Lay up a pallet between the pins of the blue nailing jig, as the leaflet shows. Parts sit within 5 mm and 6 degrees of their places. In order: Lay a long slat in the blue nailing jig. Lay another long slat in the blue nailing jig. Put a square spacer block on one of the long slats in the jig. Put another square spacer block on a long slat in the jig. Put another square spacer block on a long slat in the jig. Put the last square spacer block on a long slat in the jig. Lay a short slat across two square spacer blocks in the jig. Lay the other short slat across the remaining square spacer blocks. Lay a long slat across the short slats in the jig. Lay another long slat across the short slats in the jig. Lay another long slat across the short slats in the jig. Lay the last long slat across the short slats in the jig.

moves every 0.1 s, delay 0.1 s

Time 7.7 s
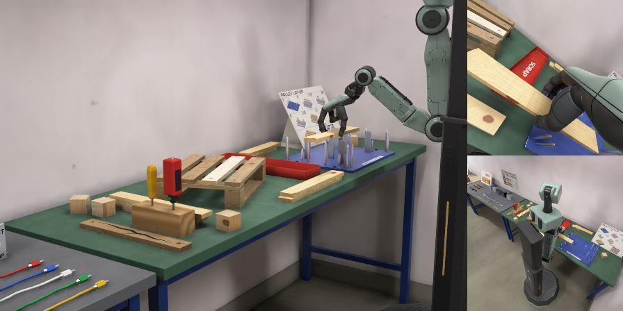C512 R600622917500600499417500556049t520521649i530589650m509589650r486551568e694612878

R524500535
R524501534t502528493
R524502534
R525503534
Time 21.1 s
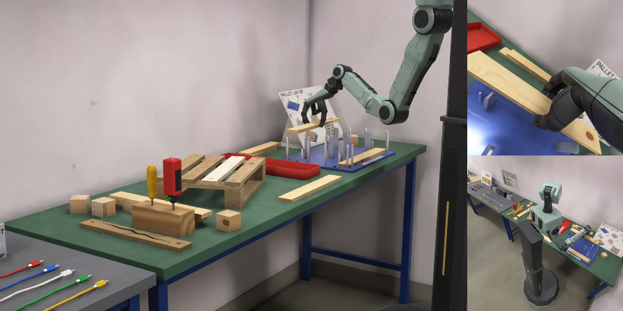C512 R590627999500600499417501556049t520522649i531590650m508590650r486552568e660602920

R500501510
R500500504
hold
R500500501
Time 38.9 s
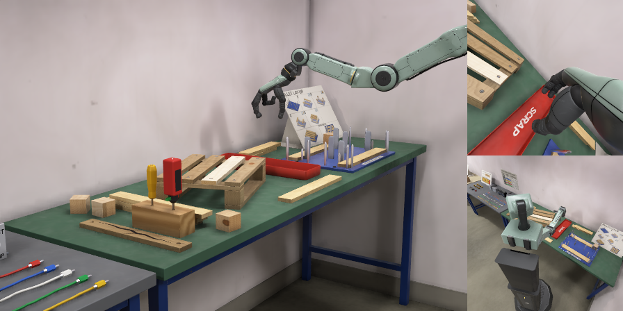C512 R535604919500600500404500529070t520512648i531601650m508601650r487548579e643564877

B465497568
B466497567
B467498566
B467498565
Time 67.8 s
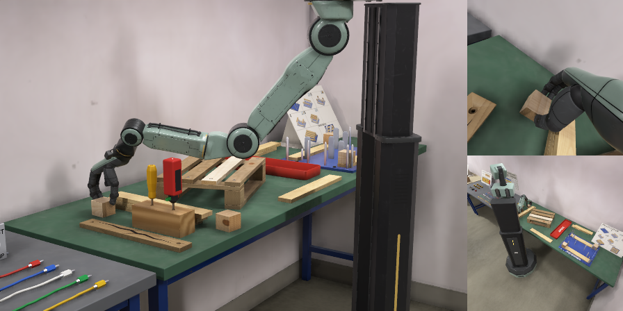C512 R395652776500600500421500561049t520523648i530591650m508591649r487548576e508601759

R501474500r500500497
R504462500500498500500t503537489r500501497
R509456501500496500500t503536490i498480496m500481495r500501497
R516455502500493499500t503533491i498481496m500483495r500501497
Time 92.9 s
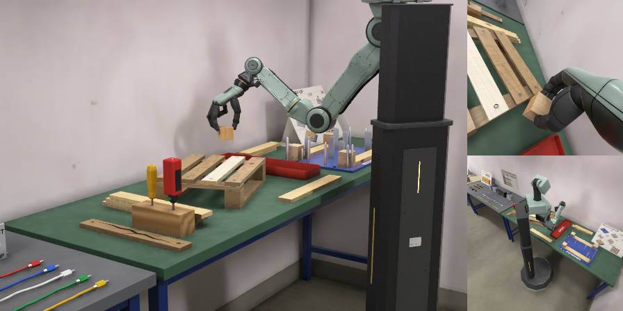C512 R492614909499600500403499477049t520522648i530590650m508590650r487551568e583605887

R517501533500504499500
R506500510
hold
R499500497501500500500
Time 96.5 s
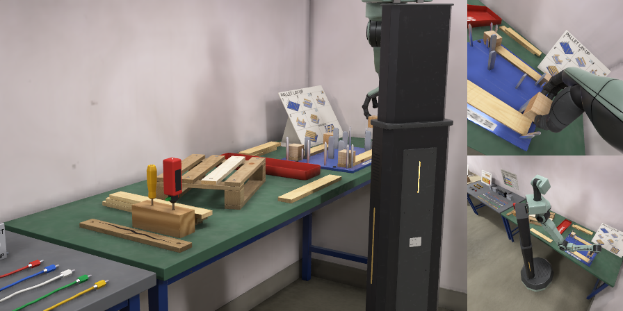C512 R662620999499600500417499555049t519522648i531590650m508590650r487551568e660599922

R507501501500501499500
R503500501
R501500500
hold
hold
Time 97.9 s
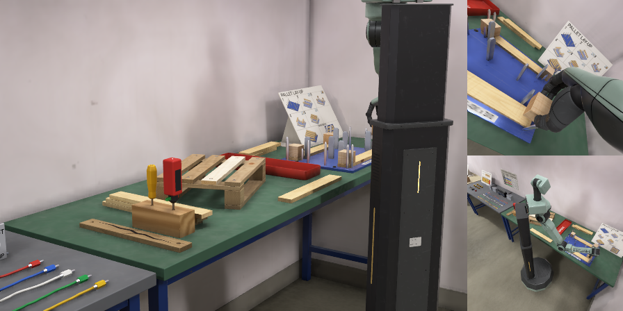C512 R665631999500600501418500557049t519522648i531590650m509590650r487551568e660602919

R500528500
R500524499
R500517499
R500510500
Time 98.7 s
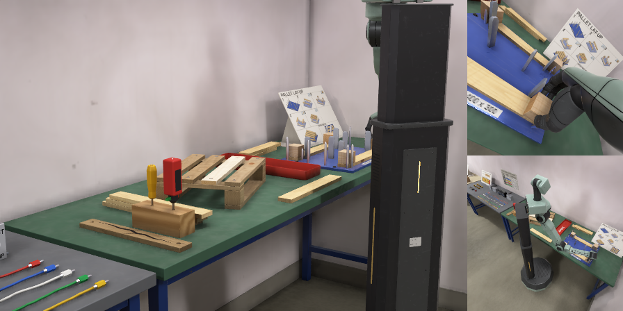C512 R665646999501600501418500557049t519522648i531590650m509590650r487551568e659604915

R500501500t503528493
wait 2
Rt502515498i499493499m499493498
Rt500500501i500499500m500499500
Rt500499500i500501500m500501500
hold
Rt500500499i500501500m500501500
Ri500501500m500501500
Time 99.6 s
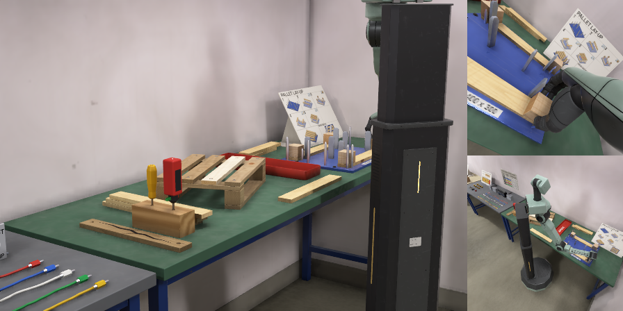C512 R665646999501600501418500557053t519519648i531592650m508592650r487551568e659604915

Rt500496500i500505500m500505500r500500501
Rt500492500i500508500m500508500r500498506
Rt501492501i500508500m500507500r500499506
Rt501496500i500504500r500499507
Rr500499506
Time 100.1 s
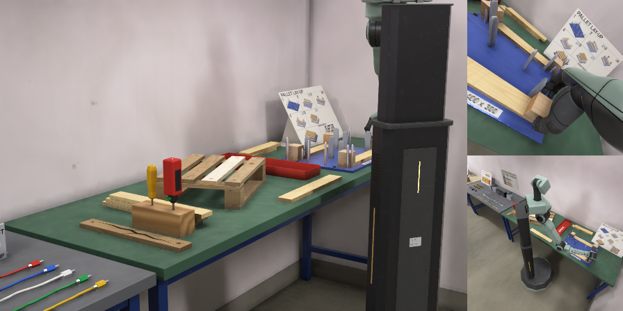C512 R665646999501600501418500557068t519512648i531599650m508599650r487550573e659604915

Rr500499505
R500491500r500499503
R500476500
R493464501
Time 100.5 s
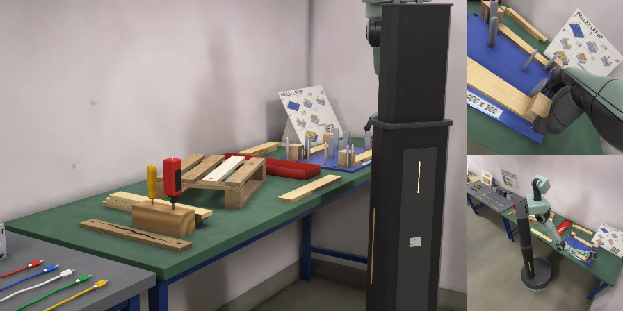C512 R665645999501600501418500557070t520512648i531600650m508600650r487549579e659604915

R482458501
R468463502
R456476504499499500500
R448487505
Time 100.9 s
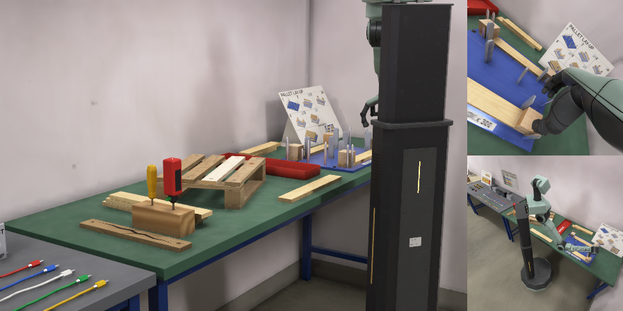C512 R657628999501600502418500557070t520512648i531600650m508600650r487548579e657603918

R445490505
R445491504499499501500
R446492504
R446494504
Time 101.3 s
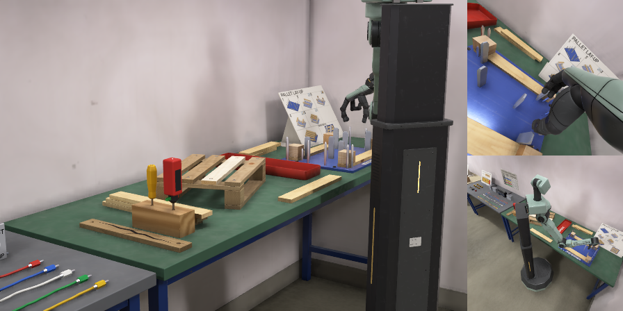C512 R637623999501600501417501556070t520512648i531600650m508600650r487548579e647603920

R445497504
R445501504500499501500
R446504505
R446506505
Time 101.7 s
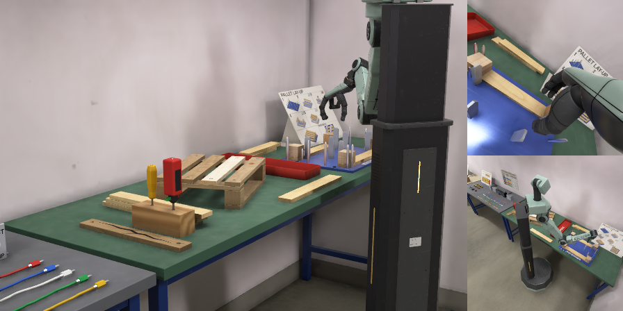C512 R610622999501600500417501555070t520512648i531600650m508600650r487548579e636603922

R446508504
R446510504501499501500
R446511505
R447512505
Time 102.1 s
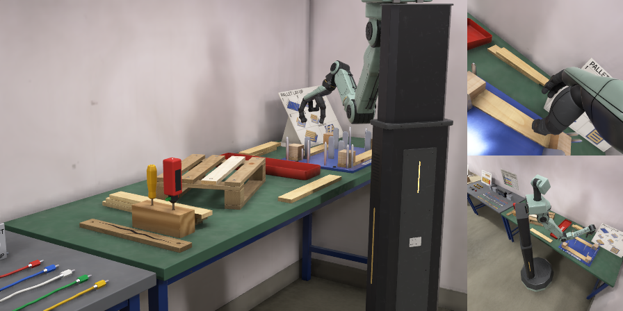C512 R586625999500600499416501555070t520512648i531600650m508600650r487548579e626602922

R447514504501499500500
R448516504
R448516505
R449517505501500501500
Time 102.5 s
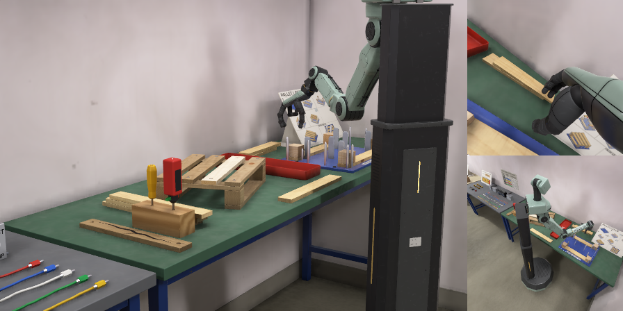C512 R562631999501600499416501554070t520512648i531600650m508600650r487548579e615599924

R448517505501499501500
R452518504
R457516503
R467512503501500501500
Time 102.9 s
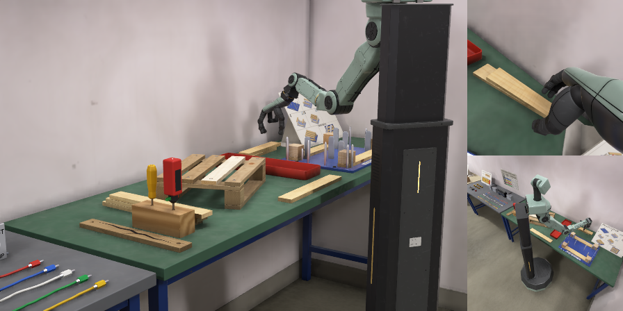C512 R540639999501600499415501553070t520512648i531600650m508600650r487548579e604592927

R480507503
R491504502
R497502501
R498501501
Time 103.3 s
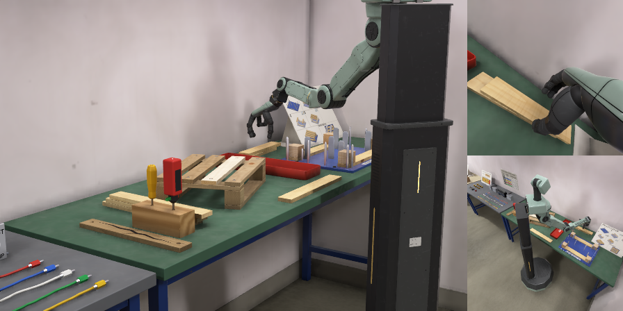C512 R529643999501600499415501553070t520512648i531600650m508600650r487548579e598588929

hold
hold
hold
R501510501
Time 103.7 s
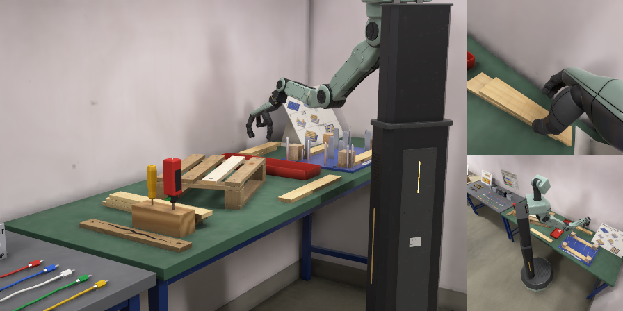C512 R528643999500600500415500553070t520512648i531600650m508600650r487548579e598587929

R501521501
R501527501
R501526502
R500521501
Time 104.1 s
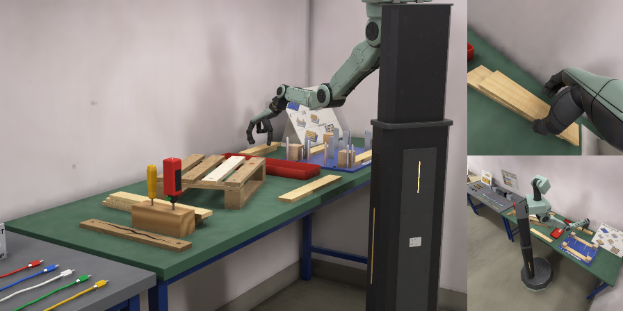C512 R529653999500600499415501553070t520512648i531600650m508600650r487548579e598587930

R500514500
R500507499
hold
hold
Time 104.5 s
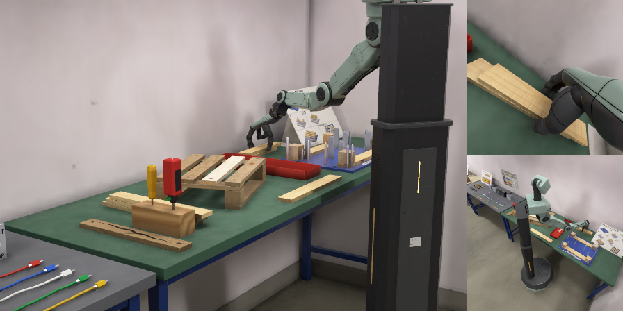C512 R529658999500600500415500553070t520512648i531600650m508600650r487548579e598585931

hold
Rt500504500i500497500m500496500
Rt500508500i500493500m500493500
Rt500511500i500490500m500490500
Rt500510500i500489500m500494500
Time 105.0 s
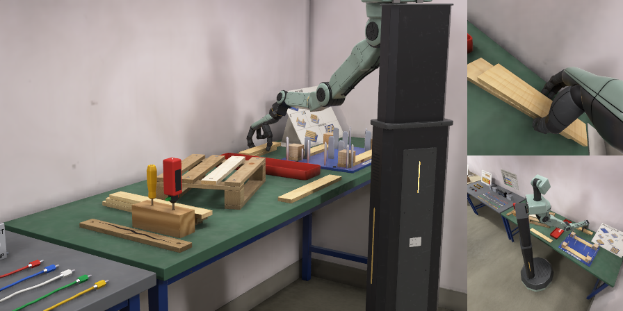C512 R529658999500600500415500553059t520517648i531595650m508595650r487548579e598586931

Rt500498500i500495500m500495500
Rt500504500m500496499
Rt501521496i499491498m499490497r500500497
Rt503538491i498484496m499485495r500500496
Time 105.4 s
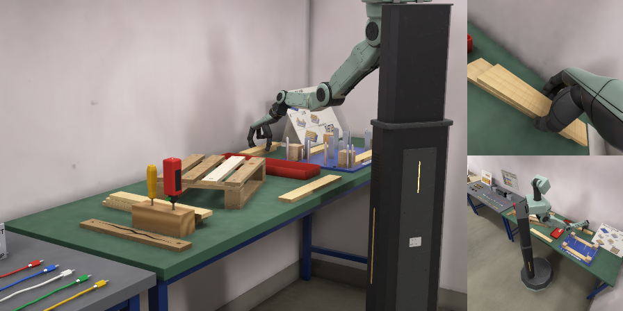C512 R529658999500600500415500553052t520519649i531590650m508590650r487548579e598586931

R500492500t504540488i498482495m499483494
R500477500t504541488i498479495m499480494r500500497
R503466500501501501500r500500497
R507462499502503502500t503539489r500500497
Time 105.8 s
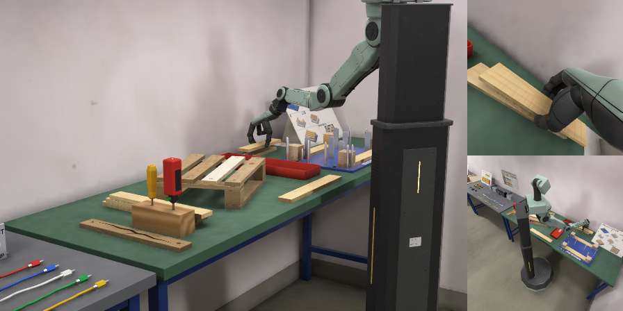C512 R529651999500600500415500553048t520522648i530590650m508590650r487548575e598587930

R510462498502505502500t503534491i499482497m500483495r500501497
R516462498502509501500t502531493i499484497m500485496r500501497
R522464498501513501500t502527494i499486498m500487497r500501497
R527465498501516502500t501524495i499487498m500488497r500501497
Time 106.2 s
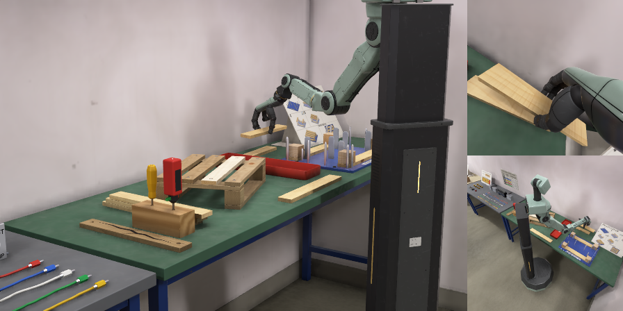C512 R534635999497600504422495562049t520522649i531590650m508590650r487549571e602593925

R532465499501517502500t501522496i499489498m500489497
R535469501501518501500t501521496r500502498
R537475505500519501500t501522496
R540483511500519501500t502526495i499488498m499488497
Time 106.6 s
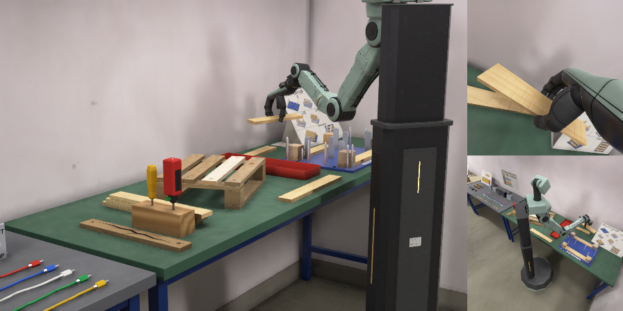C512 R548621999495600507441491580049t519521649i531589650m509590650r487551567e607599920

R543490516500519500500t502528494i499486497m499487496
R545497519499518500500m499486496
R547503522498518500500
R549506522499519500500
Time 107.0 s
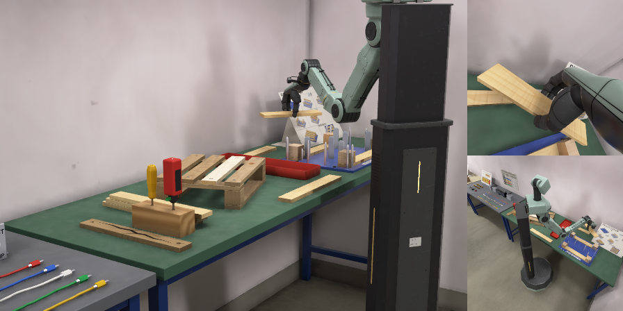C512 R567618999496600507465492593049t519521649i531589650m508589650r487552567e612601920

R549507519499519499500
R549506514499518499500
R549503508499518500500
R549503502499519500500
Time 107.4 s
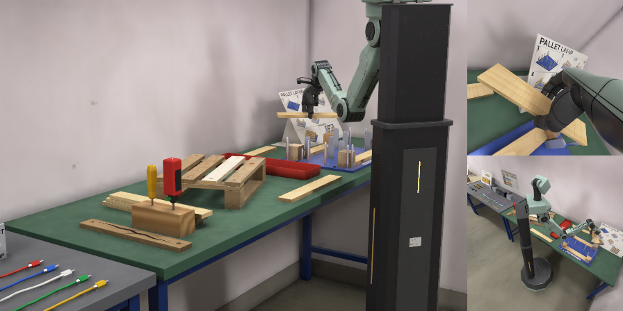C512 R589621999498600506493494600049t519521649i531589650m508589650r487552567e618601922

R549502498500519500500
R549503494499519499500
R549504492498518499500
R549506491498518500500
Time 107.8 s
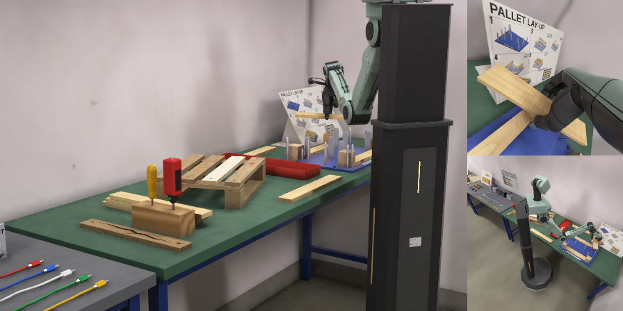C512 R608622999498600506518495598049t519521649i531589650m508589650r487552567e623603921

R549508490498519500500
R547509490498518499500
R541508491497515499500
R531507492497512499500
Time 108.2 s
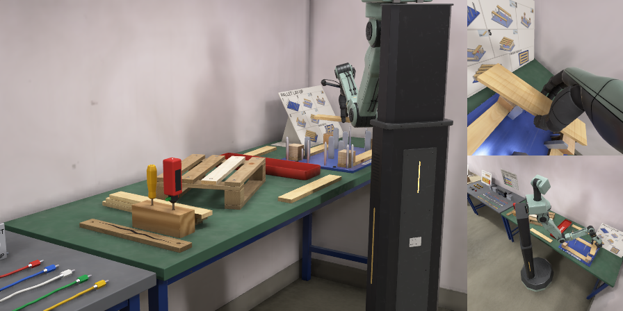C512 R632626999499600503547498588049t519521649i531589650m508589650r487552567e629605918

R519505495499507499500
R509503497499504499500
R504501499
R502500500
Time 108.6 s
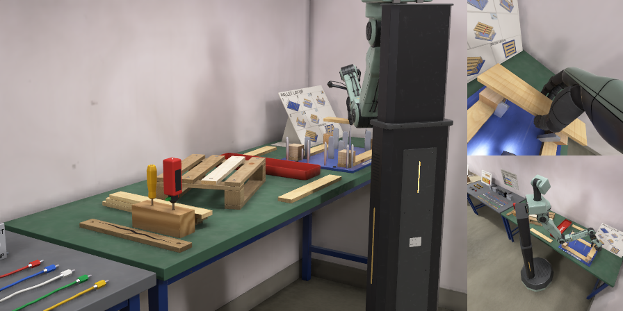C512 R639628999500600501556500583049t519521649i531589650m508589650r487552567e632606918

hold
hold
hold
R500510500499501500500
R501520501
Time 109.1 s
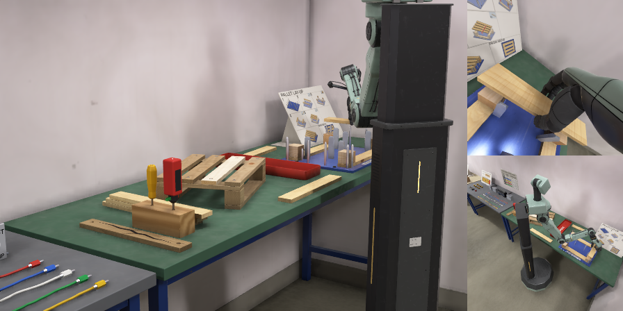C512 R640628999500600500556500583049t519521649i531589650m508589650r487552567e632606918

R501527501t503528494i498487498m500487497
R501527500
R500521499
R500512499
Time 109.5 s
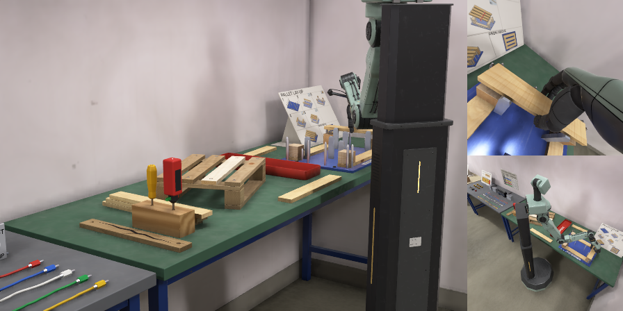C512 R640639999500600499557501582049t520521649i531589650m509590650r487552567e632607916

R500506500t503526494
R500503500
R500501500
hold
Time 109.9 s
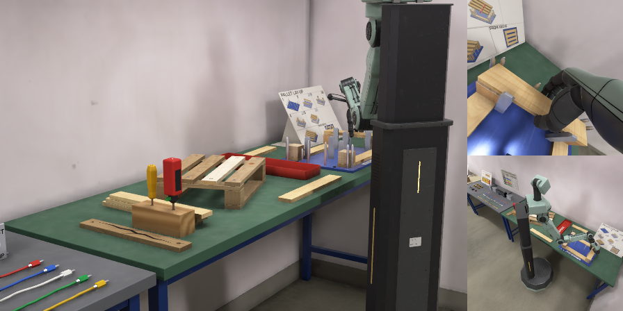C512 R640642999500600500557500582049t520521649i531589650m509589650r487552567e632608914

hold
R500501500t501513498i499493499m500494498
Rt500499500i500499500m500499500
Ri500501500m500501500
hold
Rt500501500i500501500m500501500
Rt500499500i500501500m500501500
Rt500496500i500505500m500505500r500500501
Rt500492500i500509500m500509500r500498505
Ri500508500m500508500r500499506
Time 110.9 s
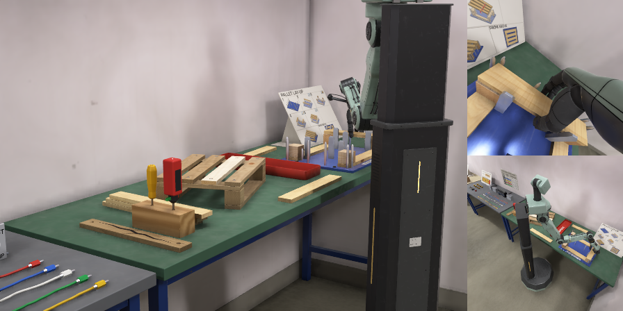C512 R640643999500600499557500582056t520518649i531593650m509593650r487552567e632608914

Rt500496500r500499506
Rr500499506
Rr500499505
R499492500r500499504
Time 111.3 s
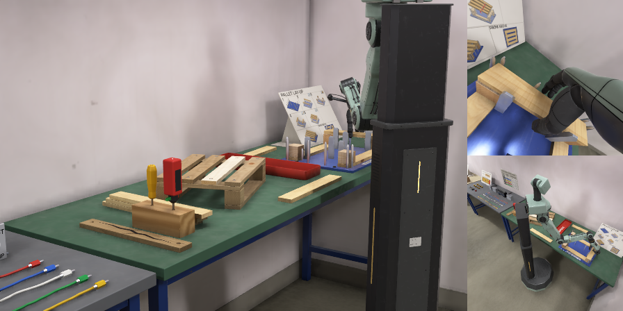C512 R640643999500600499557500582070t520511649i531601650m509601650r487550575e632608914

R498478500500499500500
R491467499500496500500t500501500
R479463497500492500500
R467470496500487500500r500500501
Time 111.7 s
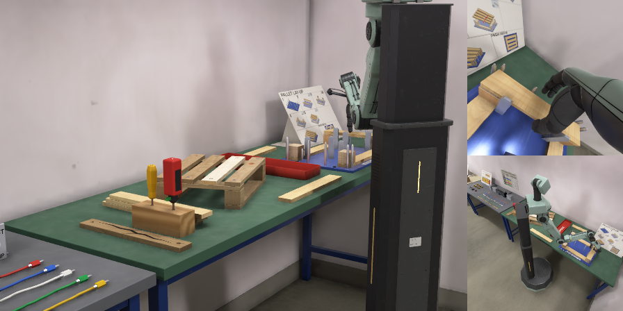C512 R638634999500600500555500584071t520511649i531601650m509601650r487549579e632607916

R459485495500484500500
R456498494499482500500
R455506494499482500500
R455509495500482500500
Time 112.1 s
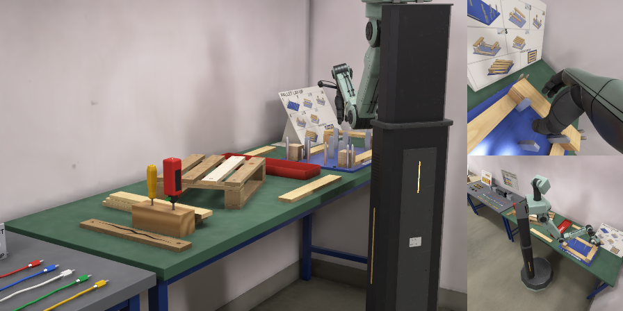C512 R622626999501600500534500594070t520512649i531601650m509601650r487549580e627607915

R455510494500482501500
R455509494500482501500
R455510495500482501500
R456510495500482501500
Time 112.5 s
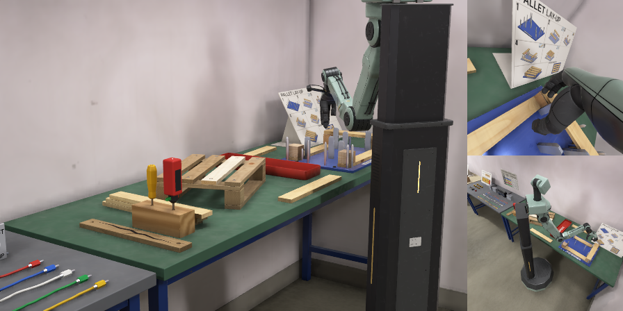C512 R604630999501600500511500599070t520512649i531601650m509601650r487549580e623608912

R456510494500482501500
R455509494500483501500
R455510494500483501500
R455509495500482501500
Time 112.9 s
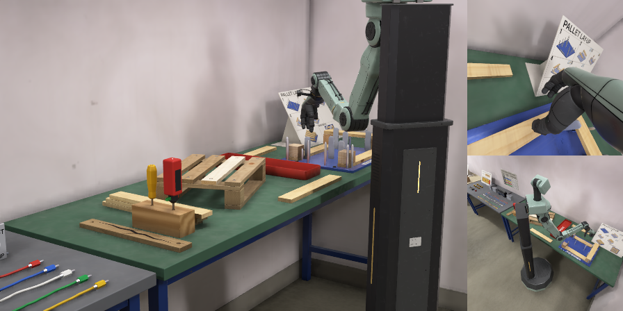C512 R582635999501600500480500598070t520512649i531601650m509601650r487549580e618608912

R455509495500482501500
R455509495501482501500
R456510494501482501500
R456510494500482501500
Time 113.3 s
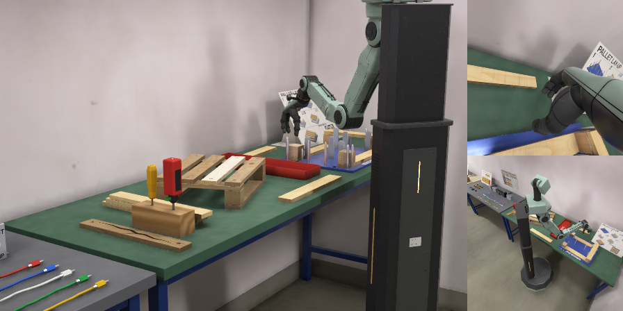C512 R562639999501600500454500589070t520512649i531601650m509601650r487549580e613606913

R456510495500482501500
R455509495500482501500
R455509495500483501500
R458508495500484501500
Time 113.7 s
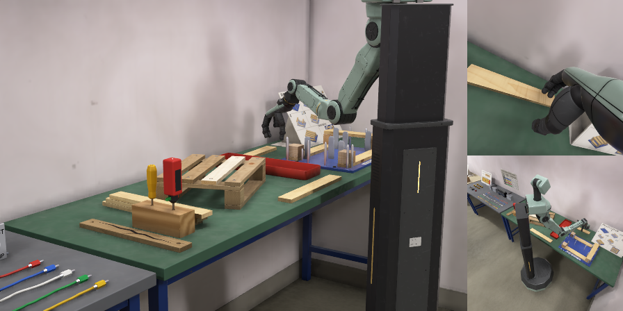C512 R542643999501600500431501573070t520512649i531601650m509601650r487549580e606601917

R463507495500485501500
R473506497501489501500
R484503499501494501500
R492501500500497501500
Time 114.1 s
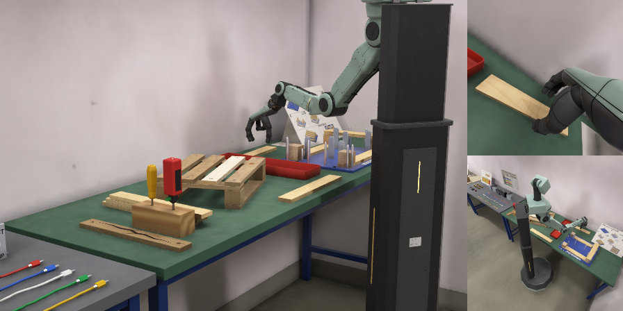C512 R526647999501600500417500556070t520512649i531601650m509601650r487549580e599594922

R496500500
R498501500500499500500
hold
hold
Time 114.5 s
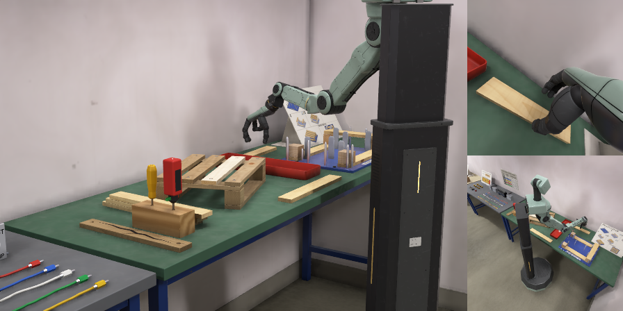C512 R524647999500600500415500553070t520512649i531601650m509601650r487549580e597593923

hold
R501510499500499500500
R501521499500498501500
R501526500
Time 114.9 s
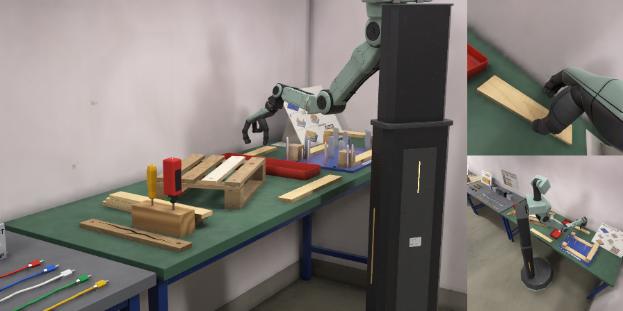C512 R524650999500600500415500552070t520512649i531601650m509601650r487549580e597593923

R500525500500499500500
R500521500
R500514500
R500506500
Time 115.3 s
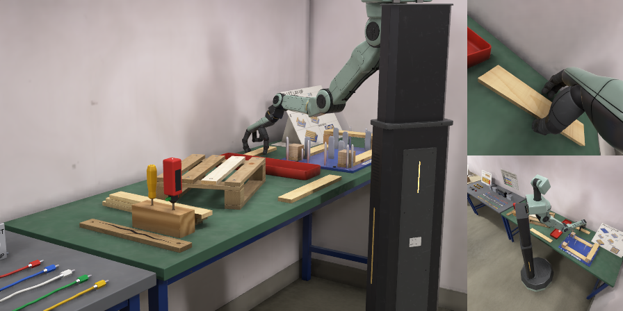C512 R524660999500600500414500551070t520512649i531601650m509601650r487549580e597592924

hold
Rm499500500
hold
Rt500502500i500499500m499498500
Rt500505500i500496500m500495500
